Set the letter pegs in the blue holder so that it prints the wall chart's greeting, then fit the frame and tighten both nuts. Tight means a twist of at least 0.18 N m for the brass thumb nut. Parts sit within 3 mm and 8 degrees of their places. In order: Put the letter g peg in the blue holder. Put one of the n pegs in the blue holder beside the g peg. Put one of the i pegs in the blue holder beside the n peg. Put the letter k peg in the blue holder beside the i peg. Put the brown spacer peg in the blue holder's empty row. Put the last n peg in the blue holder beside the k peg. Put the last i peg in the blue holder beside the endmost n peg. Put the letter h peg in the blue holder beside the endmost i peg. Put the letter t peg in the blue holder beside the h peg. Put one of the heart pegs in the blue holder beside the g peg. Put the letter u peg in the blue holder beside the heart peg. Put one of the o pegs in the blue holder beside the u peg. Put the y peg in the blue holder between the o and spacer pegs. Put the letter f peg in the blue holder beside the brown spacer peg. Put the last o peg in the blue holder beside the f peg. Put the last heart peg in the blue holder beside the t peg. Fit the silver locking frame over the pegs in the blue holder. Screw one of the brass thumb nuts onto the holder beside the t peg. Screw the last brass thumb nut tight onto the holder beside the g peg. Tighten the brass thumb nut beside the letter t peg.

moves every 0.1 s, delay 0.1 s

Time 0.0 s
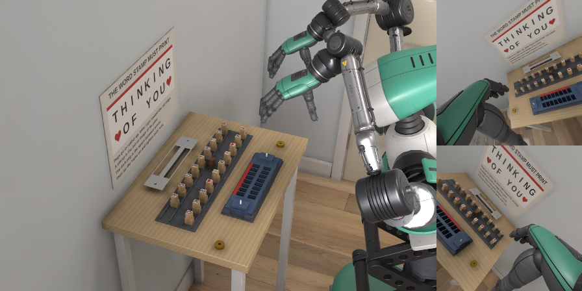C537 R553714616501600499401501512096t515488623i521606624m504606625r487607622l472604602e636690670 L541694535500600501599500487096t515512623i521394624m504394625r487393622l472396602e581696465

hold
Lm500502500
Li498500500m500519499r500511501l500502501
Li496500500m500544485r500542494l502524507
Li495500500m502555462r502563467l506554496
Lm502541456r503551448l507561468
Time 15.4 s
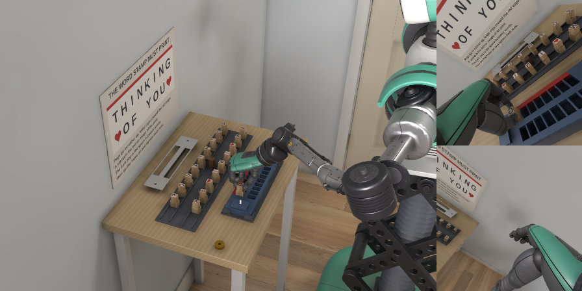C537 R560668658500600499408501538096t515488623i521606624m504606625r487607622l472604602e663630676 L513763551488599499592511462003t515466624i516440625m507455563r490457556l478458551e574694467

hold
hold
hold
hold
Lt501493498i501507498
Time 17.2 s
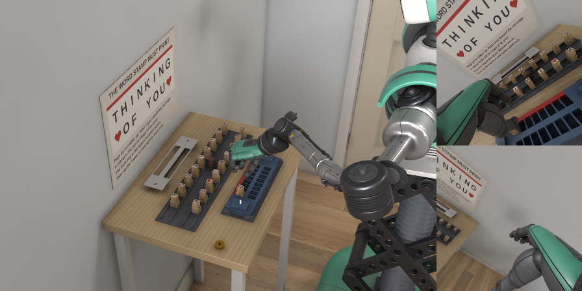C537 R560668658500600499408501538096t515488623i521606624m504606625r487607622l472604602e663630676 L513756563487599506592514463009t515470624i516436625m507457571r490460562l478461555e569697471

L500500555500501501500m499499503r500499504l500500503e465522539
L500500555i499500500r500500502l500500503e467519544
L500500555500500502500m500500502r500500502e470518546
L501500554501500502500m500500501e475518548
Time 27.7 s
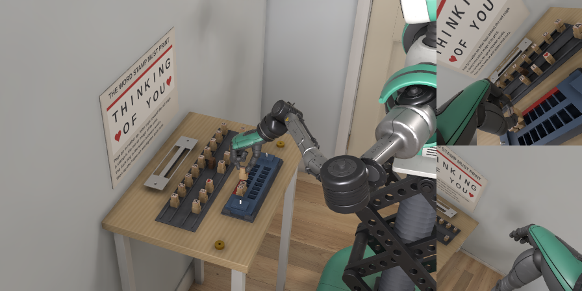C537 R560668658501600499408501538096t515488623i521606624m504606625r487607622l472604602e663630676 L516756561493599485592501461004t515466624i515440625m507456570r490460562l479461555e563698476

Lt500497499r500499499
L500502500499500500500t501493498i501506498r500499499
Lt501491498i501508498m500500498r500499498l500499499
Lm500500497l500499498
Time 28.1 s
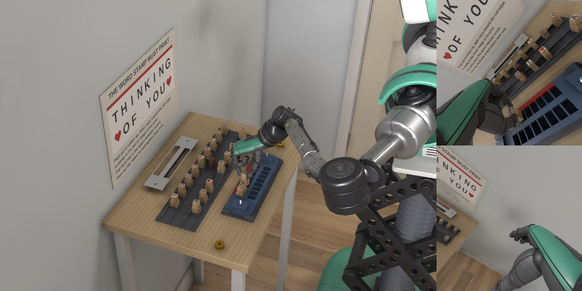C537 R560668658500600499408501538096t515488623i521606624m504606625r487607622l472604602e663630676 L516759561493598484592500461004t515467624i516440625m507456567r490459559l479460554e563699476

L500500500t501490497i501509497r500499497
L501503501500500501500t501492497i501508497m500500497l500499498
L501506501500499502500t501494498i501506498m500499498
L501505502t501495499i501505499m500499500r499500500l500500501
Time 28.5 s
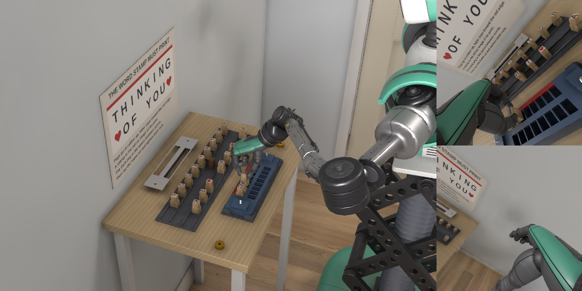C537 R560668658501600499408501538096t515488623i521606624m504606625r487607622l472604602e663630676 L517761561492598484592501461004t515466624i516440625m507456564r490458557l478458551e563700477

L499503503t501491498i501508498
L500503500505500502500t501488497i502511497r500499500l501500500
L501504495511500503500t501490497i502510497m500500499r500499499l500500499
L502506492515500504500t501492498i501508498
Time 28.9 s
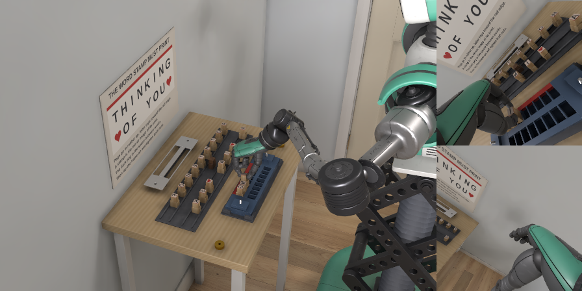C537 R560668658501600499408501538096t515488623i521606624m504606625r487607622l472604602e663630676 L517762561490599490592506462004t515466624i516440625m507455564r490457557l478458552e565700474

L502507492514500503500t501494498i500505498
L502506495509500502500t501495499i500504499m499500502r500501501l501500501
Lt500497499i500503499m499501503r500501503l501501502
L500500500501500500500t500496499m500501504l501501503
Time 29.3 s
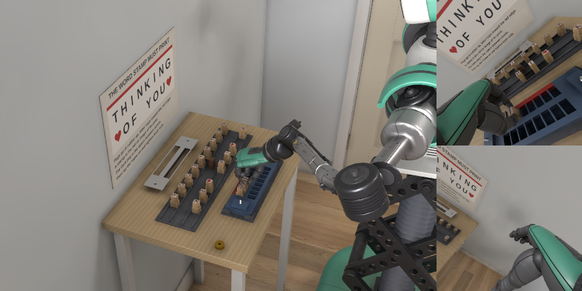C537 R560668658500600499408501538096t515488623i521606624m504606625r487607622l472604602e663630676 L517764559487599503592514463004t515467624i515439625m506456565r490458558l478459552e571697470

Li501504499r500501503
Lt501496499m500500502
Lt500498500i500502500m499500500r500501500
Lt500501500i499500500m500500499r500499499l500500499
Li500499500
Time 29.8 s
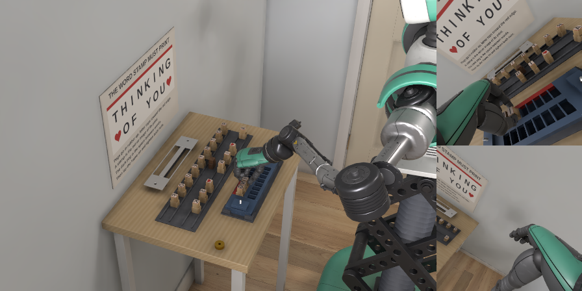C537 R560668658500600499408501538096t515488623i521606624m504606625r487607622l472604602e663630676 L517764559487599504592513463004t515467624i516438626m506456567r490459560l479460554e571697469

Lt500502500i500498500m500500499
Lt500502500i500498500
L500500500t500503500i499497500
Li499498500m500500502r500500502l500500502
Li500499500m500499504r500502503l500500503
Lr500501504l500500503
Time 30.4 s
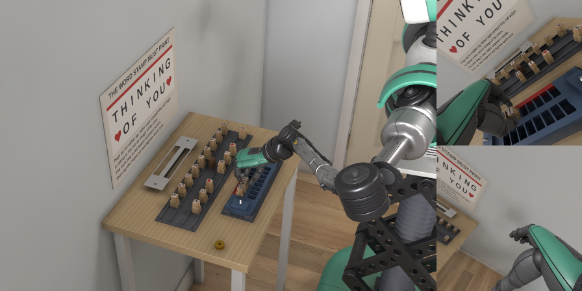C537 R560668658501600499408501538096t515488623i521606624m504606625r487607622l472604602e663630676 L517764559487599504592513463010t515471624i515435626m506456567r490458560l478460554e571697469

Lm500499504r500502503
L500495500m500500502r500500502l500500502
L500485500m500500502r500500502
L497479499m500500502r500500502
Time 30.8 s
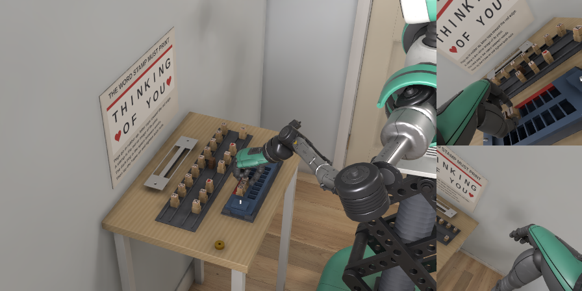C537 R560668658501600499408501538096t515488623i521606624m504606625r487607622l472604602e663630676 L517763559487599504592513463011t515471624i515435626m506456571r490460564l478460557e571697469

L493480496
L483487488l501501501
L469494479501501501500m500501501
L459499473
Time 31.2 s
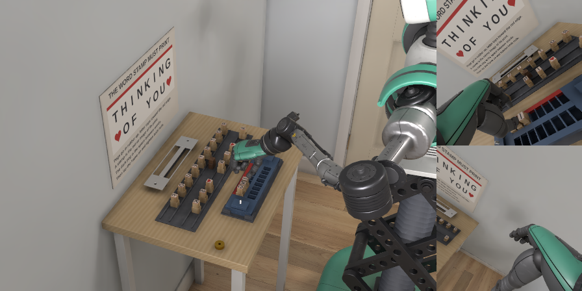C537 R560668658500600499408501538096t515488623i521606624m504606625r487607622l472604602e663630676 L512756556487599504592514463011t515471624i515435626m506456573r490460566l478460559e573694467

L454500470501501501500l500500501
L454500469501501501500
L454500469501501502500
L460503473501501502500
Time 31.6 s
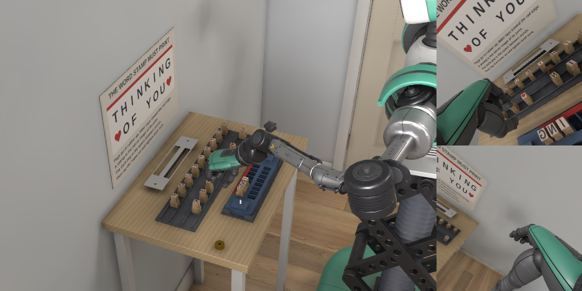C537 R560668658500600499408501538096t515488623i521606624m504606625r487607622l472604602e663630676 L496756546486599505591515462010t515471624i515435626m507457574r490460566l479461560e574693467

L470510480
L483512488501500501500
L493508495
hold
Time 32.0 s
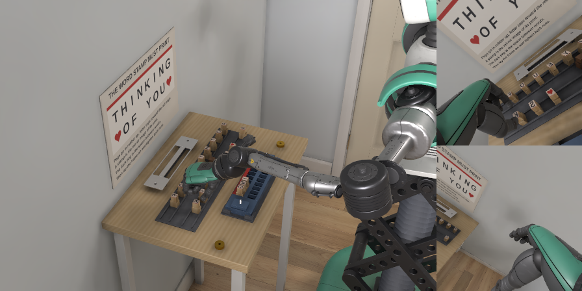C537 R560668658501600499408501538096t515488623i521606624m504606625r487607622l472604602e663630676 L483760537484599507591517461010t515471624i515435626m507457574r490460566l478461560e572695468

hold
hold
hold
L500505500
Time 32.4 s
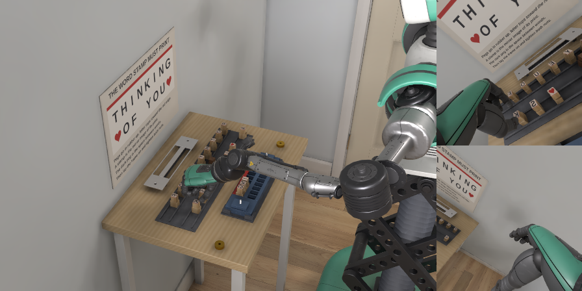C537 R560668658500600499408501538096t515488623i521606624m504606625r487607622l472604602e663630676 L483760537484598507591517461010t515471624i515435626m507457574r490460566l478461560e572695468

L500511500500499500500
L500513500
L500511500
L500507500
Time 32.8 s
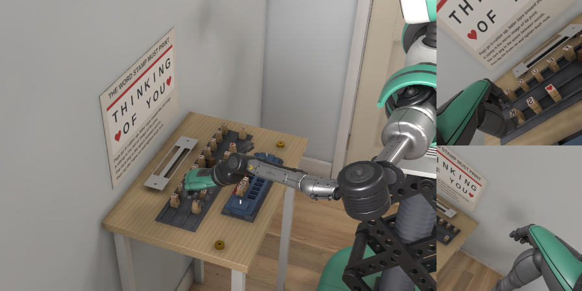C537 R560668658501600499408501538096t515488623i521606624m504606625r487607622l472604602e663630676 L483764537484598507591517462010t515471624i515435626m507457574r490460566l478461560e572696469

hold
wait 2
Lt500499500i500502500
Lt501491498i501510497m500500499r500500499l500500499
Lt500498500i500503500m500500501r500499500l500501500
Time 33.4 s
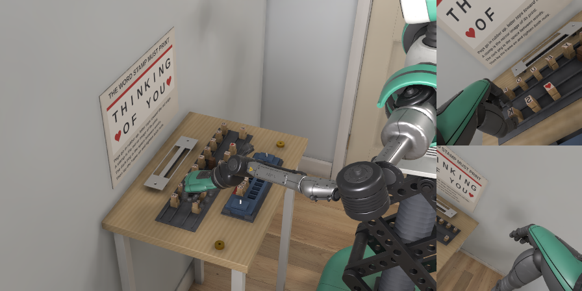C537 R560668658501600499408501538096t515488623i521606624m504606625r487607622l472604602e663630676 L483765537484598507591517462009t515470624i515436626m507457574r490460566l478461560e571696469

Lt501494498i501506498m499500500
Lt501485495i502515495m500500498r500499498l501500498
Lt503475490i505525489m500500497r500500497
L501492500i504523490m500500497l501499497
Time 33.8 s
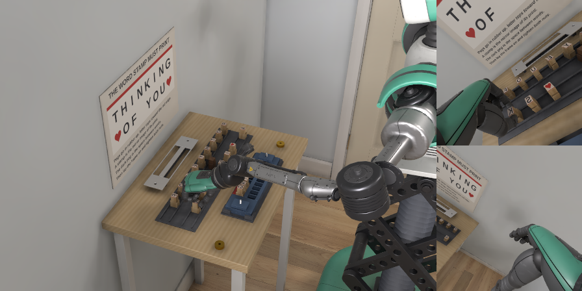C537 R560668658501600499408501538096t515488623i521606624m504606625r487607622l472604602e663630676 L483765537484598507591517462003t515466623i516441624m506457572r490459564l479461558e571696469

L501478500m500500497r500500497l501500497
L508467507498500499500t502478492i504521491m500500497r500500497
L522465518495500498500t502480493i501520492m500500497l500500498
L535474529493500497500t503482494i500518493m500500497r500500497l500500498
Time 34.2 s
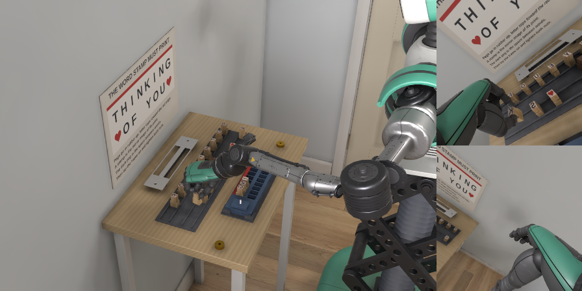C537 R560668658501600499408501538096t515488623i521606624m504606625r487607622l472604602e663630676 L485756539485599505591516462002t514466623i519441625m506456569r490459561l479461555e572694468

L542487535492500497500t504484495i501515494m500500497l500500498
L546496539491500496500t504487496i502512496m500500497r500499497l500499498e485504512
L547500540491500496500t503489497i501510497m500500497l500499498e480506517
L546502538491499496500t502490497i501508497m500499498
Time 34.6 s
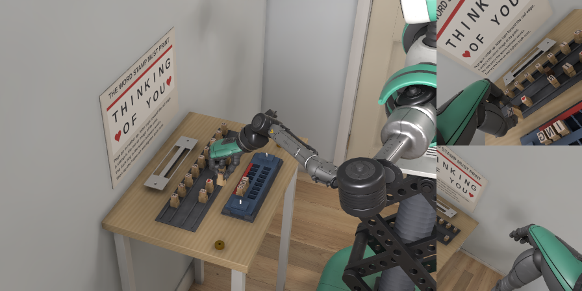C537 R560668658501600499408501538096t515488623i521606624m504606625r487607622l472604602e663630676 L505751555489599492592507461003t515467624i516441625m506456565r491459558l479460552e568695471

L544507536492500496500t501491497i501507497m500499498r499499499l500499499
L534513528494500497500t501492498i501507498r499499499
L518522515t501490497i501508497l500499499
L506521504t501486495i502513495r500499499
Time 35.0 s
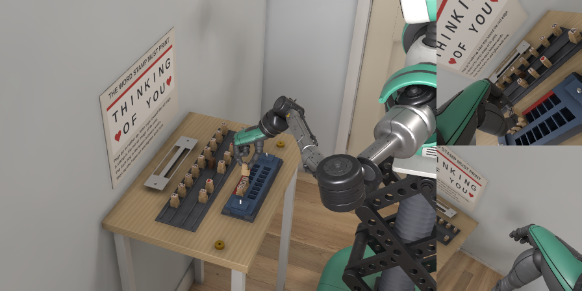C537 R560668658501600499408501538096t515488623i521606624m504606625r487607622l472604602e663630676 L518756565493598484592500461004t515467624i516440625m506455563r490458556l478459551e561700479

L501512500i502514495
L500503500t502485495
Lt502483494i503516494
Li503517494
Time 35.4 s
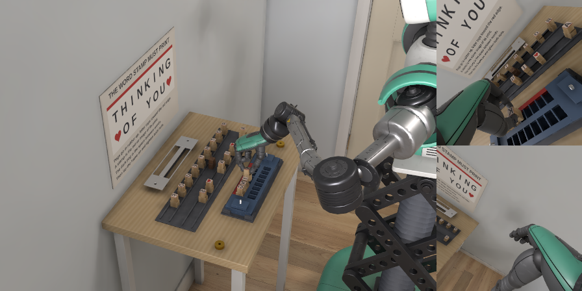C537 R560668658500600499408501538096t515488623i521606624m504606625r487607622l472604602e663630676 L518760565493599484592500461003t515466624i516441625m506455563r490457556l478458551e561701480

L500500500i503516494
L500503500499500500500
L499505500498500499500
L499504502t502484495i502515495
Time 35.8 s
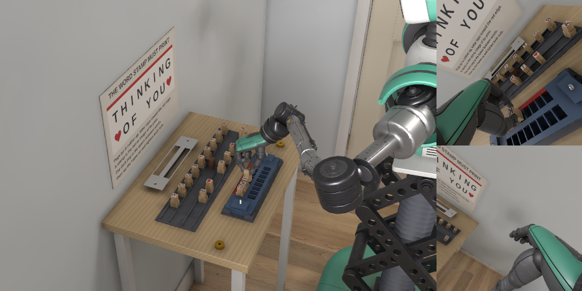C537 R560668658500600499408501538096t515488623i521606624m504606625r487607622l472604602e663630676 L518761565494598483592499461003t515466624i516441625m506455563r490457556l478458551e560702480

L499502503501500500500
L500503500506500502500t502486495i502514495
L501505495511500503500t502487496i502512495
L502507492514500503500t501489497i501510496
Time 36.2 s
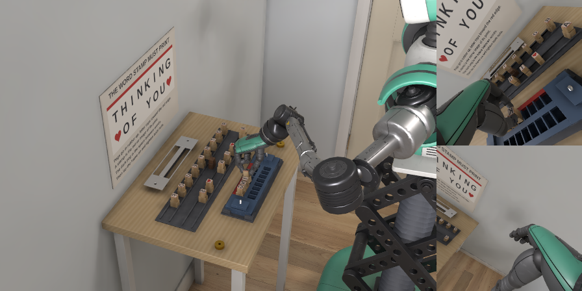C537 R560668658501600499408501538096t515488623i521606624m504606625r487607622l472604602e663630676 L518762566493599487592502461003t515467624i516441625m506455563r490457556l478458551e561702480

L502507492514500503500t501490497i501509497
L502505495510500502500t501488497i501511497
L501502498t502487496i502512496
Lt502487496
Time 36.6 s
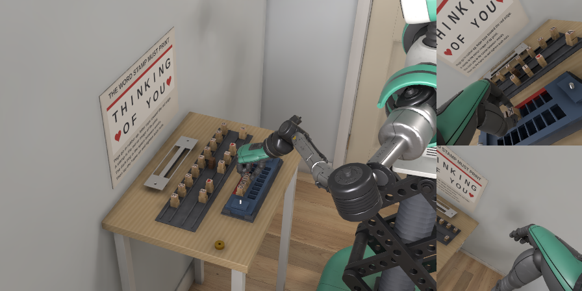C537 R560668658500600499408501538096t515488623i521606624m504606625r487607622l472604602e663630676 L519764564489599504592511462003t515466624i516441625m506455563r490457556l478458551e568699472

Lt502489496i502511496
Lt501490497i501510497
Li501509497
Lt501489497i502510497
